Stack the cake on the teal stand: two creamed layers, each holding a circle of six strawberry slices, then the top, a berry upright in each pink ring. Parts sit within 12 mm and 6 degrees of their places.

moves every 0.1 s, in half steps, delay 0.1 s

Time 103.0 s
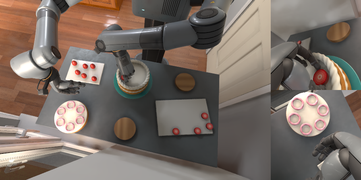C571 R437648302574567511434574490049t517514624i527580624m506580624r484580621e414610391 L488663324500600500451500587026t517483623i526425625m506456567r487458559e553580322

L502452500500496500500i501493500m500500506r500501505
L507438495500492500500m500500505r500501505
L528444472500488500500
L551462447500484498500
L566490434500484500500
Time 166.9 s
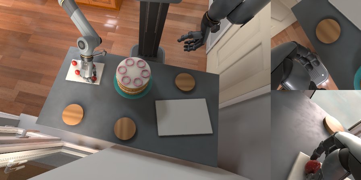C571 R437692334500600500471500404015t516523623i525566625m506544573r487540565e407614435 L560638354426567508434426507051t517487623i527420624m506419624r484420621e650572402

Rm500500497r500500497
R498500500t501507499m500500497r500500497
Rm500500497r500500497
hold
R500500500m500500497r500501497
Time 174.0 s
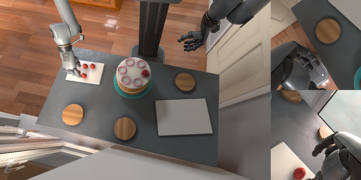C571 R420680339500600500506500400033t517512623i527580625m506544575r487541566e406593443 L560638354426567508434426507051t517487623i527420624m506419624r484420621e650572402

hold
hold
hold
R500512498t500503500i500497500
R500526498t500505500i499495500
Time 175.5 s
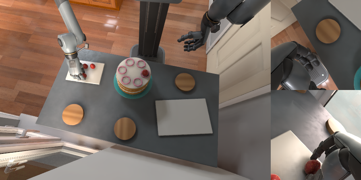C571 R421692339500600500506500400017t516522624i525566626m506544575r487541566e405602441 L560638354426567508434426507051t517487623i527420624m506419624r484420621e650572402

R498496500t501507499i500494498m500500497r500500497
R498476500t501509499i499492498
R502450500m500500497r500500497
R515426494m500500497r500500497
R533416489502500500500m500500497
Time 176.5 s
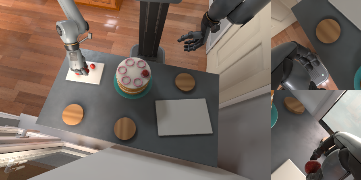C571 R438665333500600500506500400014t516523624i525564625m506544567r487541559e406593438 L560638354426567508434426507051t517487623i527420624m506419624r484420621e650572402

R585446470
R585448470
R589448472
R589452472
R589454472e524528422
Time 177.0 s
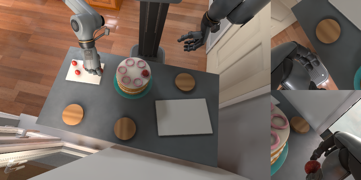C571 R459652326500600501506501400014t516523624i525564625m506544566r487542559e407602427 L560638354426567508434426507051t517487623i527420624m506419624r484420621e650572402

R591458469e529522419
R591460469
R591460471
R591464471
R593478471498500500500
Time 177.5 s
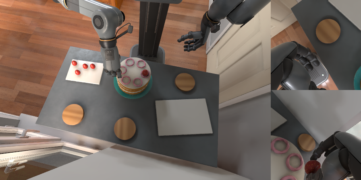C571 R486639318500600501506501400014t516523624i525564625m506544566r487542559e419609400 L560638354426567508434426507051t517487623i527420624m506419624r484420621e650573402

R589498472
R566536479
R537568489e522528485
R512570498
R500554502
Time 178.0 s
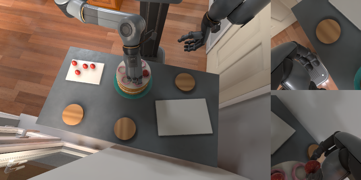C571 R504647312500600500506500400014t516523624i525564625m506544566r487542559e429615390 L560638354426567508434426507051t517487623i527420624m506419624r484420621e650573402

R498528502
hold
R500500500
hold
Rt501505499i499495499r500500499
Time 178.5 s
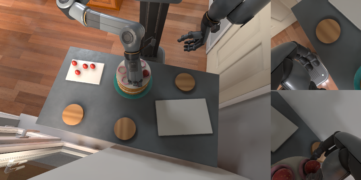C571 R504652312500600500506500400014t516523624i525564625m506544566r487542559e429617391 L560638354426567508434426507051t517487623i527420624m506419624r484420621e650573402

R500506498t501502500i500498500
R502512498t500499500i500501500r500500501
Rt500499500r500500501
Rt500498500i500502500
Rt500498500i500503500
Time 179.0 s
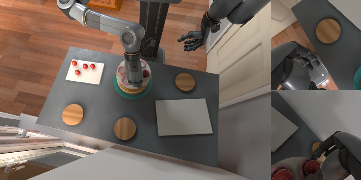C571 R504653312500600499506499400017t516521624i525565625m506544566r487542559e429617391 L560638354426567508434426507051t517487623i527420624m506419624r484420621e650573402

R500500500t500495500i501509500m500500501r500500501
R500488500t501491500i502516500m500500505r500499504
R498470500i502516499m500500506r500499505
R494446503500496500500t501495500i501508500m500500506r500499505
R483436510500492500500t500499499i500501500m500500504r500499504
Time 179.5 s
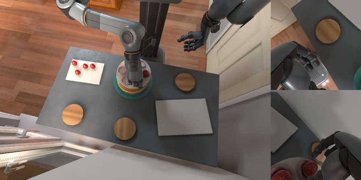C571 R504649312500600500506500400033t517513624i527581625m506544571r487541563e428615390 L560638354426567508434426507051t517487623i527420624m506419624r484420621e650573402

R451452529500486500500m500500503
R422476547502482500500e435468571
R407498557502480500500e426468597
R405510557500478500500e434462606
R405518557500478500500e443458615
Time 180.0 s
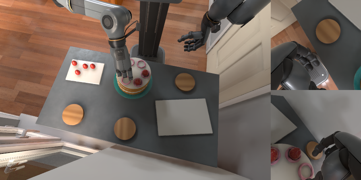C571 R486641322500600500522500402033t517512623i527580625m506544574r487540566e413606410 L560638354426567508434426507051t517487623i527420624m506419624r484420621e650573402

R409520557502480500500e457444615
R411522557502480500500
R409526555502480500500
R409532555502480500500
R411534555500480500500
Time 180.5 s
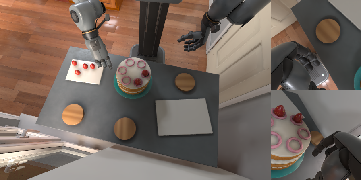C571 R461648338500600500541500409033t517512623i527580625m506544574r487540566e407586440 L560638354426567508434426507051t517487623i527420624m506419624r484420621e650573402

R410536553500480500500
R412540552500480500500
R422552547500480500500
R433570541502480500500
R453588529502478500500
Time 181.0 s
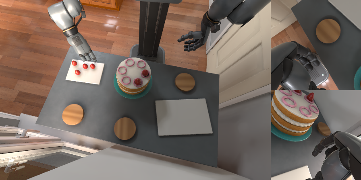C571 R439660351500600499557499418033t517512623i527580625m506544574r487540566e411573449 L560638354426567508434426507051t517487623i527420624m506419624r484420621e650573402

R474598518502480500500
R489590510502484500500
R498568502500488502500
R502538502500492502500
hold
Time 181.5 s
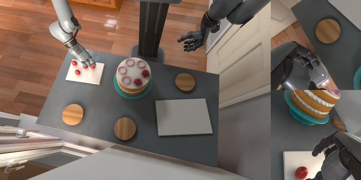C571 R433682355500600501568500427033t517512623i527580625m506544574r487540566e407586444 L560638354426567508434426507051t517487623i527420624m506419624r484420621e650573402

R500500500
hold
R500502500t500503500i500497500
R498512500t500505500i500495500
R498524500
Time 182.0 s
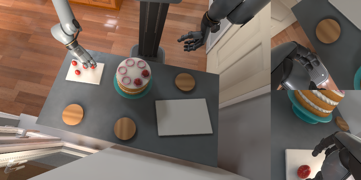C571 R433684355500600501569501428030t517514623i526578625m506544574r487540566e407586443 L560638354426567508434426507051t517487623i527420624m506419624r484420621e650573402

R500532502t500504500i500495500
R500534502498500500500t500503500i500495500
R500530500t500503500i500495500
R500522500t500503500i500495500
R500512500t500503500i500495500
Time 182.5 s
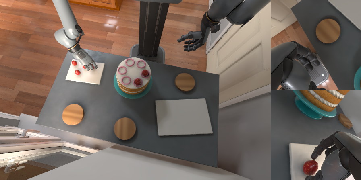C571 R433692355500600500569500428021t517519623i526571625m506544574r487540566e406592442 L560638354426567508434426507051t517487623i527420624m506419624r484420621e650573402

Rt500504500i500495500
Ri500495500
Rt500504500i500495500
Rt500501500i500497499
Rt501506499i500494498m500500498r500501498
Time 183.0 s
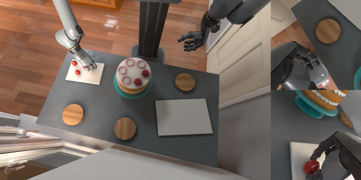C571 R433692355500600500569500428016t517522624i525566625m506544574r487540566e406592442 L560638354426567508434426507051t517487623i527420624m506419624r484420621e650573402

R500496500m500500497r500500497
R500474500t501508499i500494499
R500448500m500500497r500500497
R502420500500494500500m500500497r500500497
R508404499500488500500t501506499m500500497
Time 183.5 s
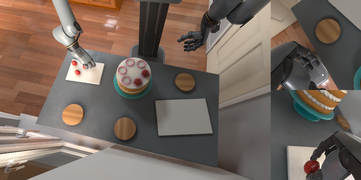C571 R433682355500600500570500429015t517523623i525565625m506544570r487540562e407585444 L560638354426567508434426507051t517487623i527420624m506419624r484420621e650573402

R521398493500484500500i500493498m500500497r500500497
R537404491502484498500
R557416486502484498500m500500497r500501498
R574430482502484500500
R588444478500486500500
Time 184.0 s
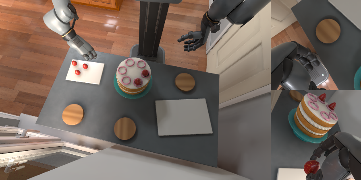C571 R445658352500600500580500440015t517523623i525564625m506544566r487541559e409578445 L560638354426567508434426507051t517487623i527420624m506419624r484420621e650573402

R596454477500486500500m500501499r500501499
R598462477500484500500e488542457
R598464477500484498500
R598466477500484498500
R600470478500484500500
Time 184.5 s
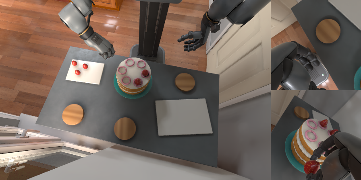C571 R472647346500600500588500452015t517523623i525564625m506545565r487542558e407590432 L560638354426567508434426507051t517487623i527420624m506419624r484420621e650572402

R602472476500486500500
R602476476500486498500
R604482476498484498500e532538409
R602490478498484500500e540530410
R586516480500486500500e538530426
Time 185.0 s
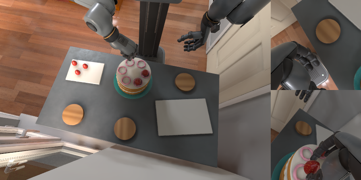C571 R500641339499600500594501466015t517523623i525564625m506545565r487542558e414602408 L560638354426567508433426507051t517487623i527420624m506419624r484420621e650572402

R569542485500488498500
R537552493498492498500
R510546499
R498528502
R498510502
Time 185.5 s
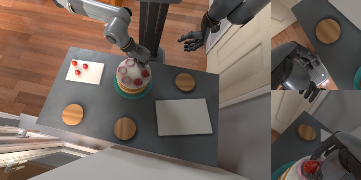C571 R509652337500600500596500471015t517523623i525564625m506545565r487542558e419609400 L560638354426567508434426507051t517487623i527420624m506419624r484420621e650573402

hold
hold
R502506498t501505499i500496499
R501512496t500502500i500499500
R502510498t500499500i500501500
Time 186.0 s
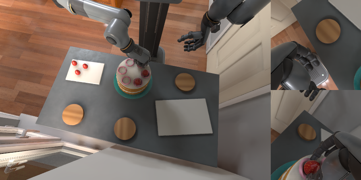C571 R510653337500600499596500471015t517523624i525564625m506545565r487542558e419610400 L560638354426567508434426507051t517487623i527420624m506419624r484420621e650573402

Rt500499500i500502500
R500502500t500498500i500502500
R498498500t500498500i500503500
R498484500t501495500i501508500m500500502r500500501
R498468498t500490500i501516500m500499505r500499505
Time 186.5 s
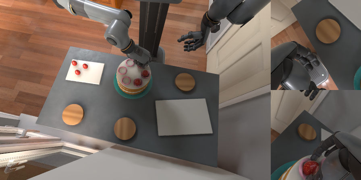C571 R510652337500600500596500471021t516519624i525568625m506545565r487542558e419609400 L560638354426567508434426507051t517487623i527420624m506419624r484420621e650573402

R492448499500506500500t500492500i501513500m500500506r500498506
R480438501500516500500t500496500i501507500m500500506r500499505
R446452505502526500500m500500505r500500504
R410478508502532500500r500500503
R392502511500536500500
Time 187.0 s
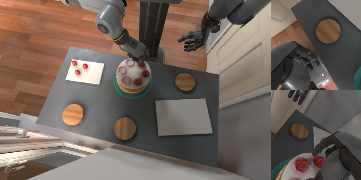C571 R499640337500600500589500455033t517512624i527580625m506544574r487540566e413602409 L560638354426567508434425507051t517487623i527420624m506419624r484420621e650573402

R388514511500536500500m500500501e463454598
R390520509500536500500e475444594
R394522508500538502500
R396524508502538502500
R392524509500536500500
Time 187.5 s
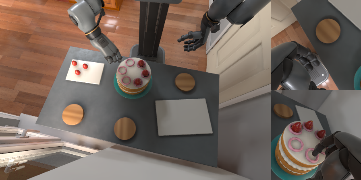C571 R469646340500600500568500427033t517513624i527580625m506544575r487540567e407588434 L560638354426567508434426507051t517487623i527420624m506419624r484420621e650573402

R392530509500536500500
R394532508500536502500
R396534508500536502500
R398536510500536500500
R398540510500538500500
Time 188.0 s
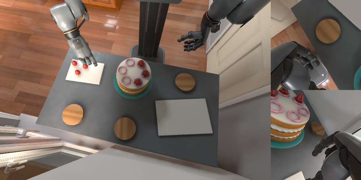C571 R440655342501600500539500408033t517513624i527580625m506544575r487540567e409577446 L560638354426567508434426507051t517487623i527420624m506419624r484420621e650573402

R398540508500538502500
R400544508500536502500
R404552509500536502500
R420568507500536502500
R440580504500536500500
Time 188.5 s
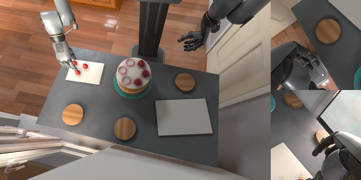C571 R414668344500600500505500400033t517513624i527580625m506544575r487540567e409578447 L560638354426567508434426507051t517487623i527420624m506419624r484420621e650573402

R468580502498530500500
R492566501498520500500
R502538500500510500500
R502512500
R502500500498500502500
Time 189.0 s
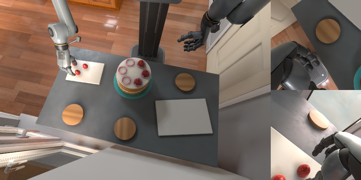C571 R410683345501600500489500401033t517513624i527580625m506544575r487540567e407587445 L560638354426567508434426507051t517487623i527420624m506419624r484420621e650573402

hold
hold
R500512498t500502500i500497500
R500526498t500505500i499495500
R500534500
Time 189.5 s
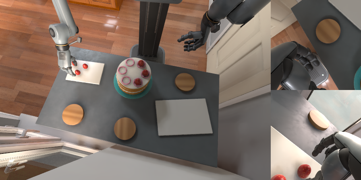C571 R410685345500600500489500401031t517514624i526578625m506544575r487540567e406589445 L560638354426567508434426507051t517487623i527420624m506419624r484420621e650573402

R502534502t500504500i499495500
R502530500t500504500i499495500
R500524500t500504500
Rt500504500i500496500
R500502500t500504500i500496500
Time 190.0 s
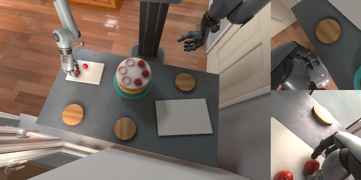C571 R410692345500600500489500401022t517520624i526572625m506544575r487540567e405595444 L560638354426567508434426507051t517487623i527420624m506419624r484420621e650573402

Rt500504500i500496500
Rt500505500i500496500
Rt500505500i500496500
Rt500502499i500498499
R500496500t501506498i500494498m500500498r500500498
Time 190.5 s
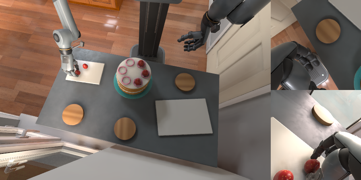C571 R410692345500600500489500401016t516524624i525568625m506544575r487540567e405595444 L560638354426567508434426507051t517487623i527420624m506419624r484420621e650573402

R502478500m500500497r500500497
R508454497t501507499i500494499
R527436488m500500497r500500497
R552430481m500500497r500500497
R569432474m500500497
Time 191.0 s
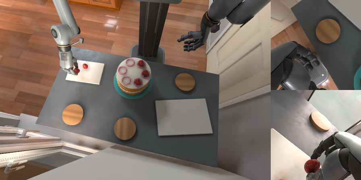C571 R416680342500600500489500401014t516525623i525567625m506544570r487540562e406588445 L560638354426567508434426507051t517487623i527420624m506419624r484420621e650573402

R577438469m500500497r500500497
R581442469
R582444469t501505499m500500497r500501498
R582446467e496522468
R582448467
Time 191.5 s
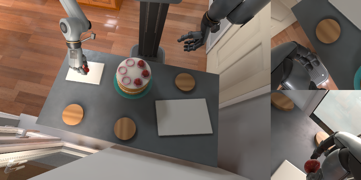C571 R438664334500600500489500401014t516525623i525567625m506544566r487541559e406591439 L560638354426567508434426507051t517487623i527420624m506419624r484420621e650573402

R582450469m500500499r500501499
R584452468
R586452466
R586456466
R588458466
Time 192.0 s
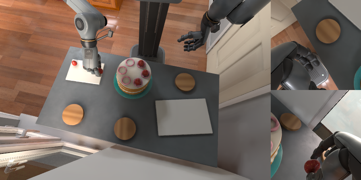C571 R461651325500600500489500401014t516525623i525567625m506544565r487542558e408602423 L560638354426567508434426507051t517487623i527420624m506419624r484420621e650572402

R588460466e532526413
R590462465e539520414
R590472465e545516415
R579502469e543522432
R560532478
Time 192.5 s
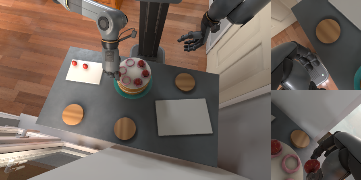C571 R484644316500600500489500401014t516525623i525567625m506544565r487542558e418608401 L560638354426567508434426507051t517487623i527420624m506419624r484420621e650573402

R533544487
R510544497
R498526502
R498508502
hold
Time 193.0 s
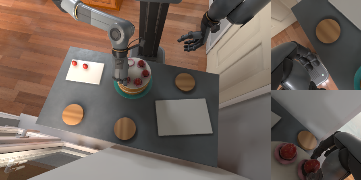C571 R488652314500600500489500401014t516525623i525567625m506544565r487542558e421613398 L560638354426567508434426507051t517487623i527420624m506419624r484420621e650572402

hold
R500506500t501503499i500497499
R500512500t499500500i500499500
Rt500499500i500501500
Rt500498500i500502500
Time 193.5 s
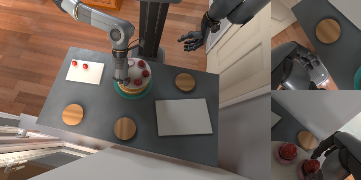C571 R489653314500600500489500401015t516524623i525568625m506544565r487542558e421614398 L560638354426567508434426507051t517487623i527420624m506419624r484420621e650572402

Rt500498500i500502500
R500500500t500497500i500503500
R500486500t501490500i501508500m500500504r500499503
R496472503t501488500i501510500m500500506r500499505
R481466511500496500500t501492500m500499507r500498506
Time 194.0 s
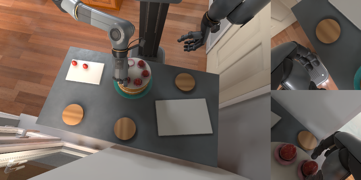C571 R488650314500600500489500401028t517516623i526576625m506544568r487541561e421612398 L560638354426567508434426507051t517487623i527420624m506419624r484420621e650572402

R463470521500490500500m500500505r500499505
R438488537500484500500i500502500m500500504r500500504
R420510549500480500500
R413522554500478500500e450450606
R412526552502478500500
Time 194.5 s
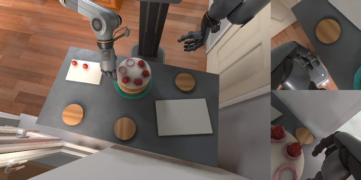C571 R471649325500600499504499400033t517512623i527580625m506544575r487541566e409603418 L560638354426567508434426507051t517487623i527420624m506419624r484420621e650573402

R416528550502478498500
R416532552500476498500
R414534552500476500500
R416536550500478500500
R418540548500478500500
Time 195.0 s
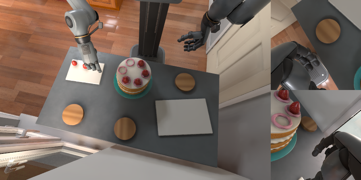C571 R448658339500600500526500403033t517512623i527580625m506544575r487541567e407584442 L560638354426567508434426507051t517487623i527420624m506419624r484420621e650573402

R418542548502476500500
R418544548502476500500
R422546547500478500500
R428554546500478500500
R437562541500476500500
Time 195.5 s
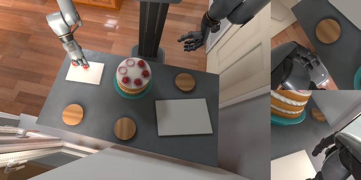C571 R426671351500600500545499411033t517512623i527580625m506544575r487541567e410576448 L560638354426567508434426507051t517487623i527420624m506419624r484420621e650573402

R461564526502480500500
R483558510502486500500
R498534502
R502510502500498502500
hold
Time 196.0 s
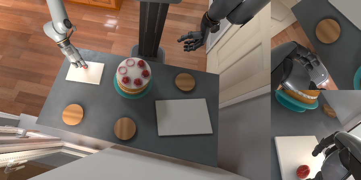C571 R421682355500600500555500416033t517512623i527580625m506544575r487541567e408582445 L560638354426567508434426507051t517487623i527420624m506419624r484420621e650573402

hold
R500514502t500503500i500497500
R498528502t500506500i500495500
R500534500
R500532500t500504500i500495500
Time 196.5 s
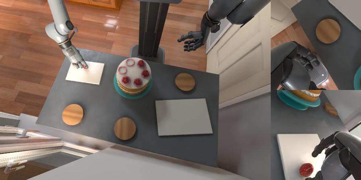C571 R421687355500600500555500416027t517517623i526576625m506544575r487541567e407585444 L560638354426567508434426507051t517487623i527420624m506419624r484420621e650573402

R502530502500498500500t500503500i500495500
R500522500t500503500
R500512500t500503500i500496500
Rt500504500i500495500
hold
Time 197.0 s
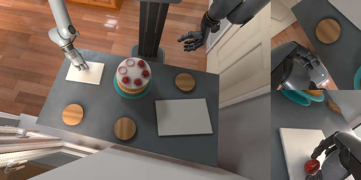C571 R421692355500600500555500417019t517521623i526570625m506544575r487541567e406588443 L560638354426567508434426507051t517487623i527420624m506419624r484420621e650573402

Rt500504500i500495500
Rt500504500i500495500
R500500500t500501500i500498500
R500496500t501504499i500495498m500500498r500500498
R500474500t501506499i500495498m500500497r500500497
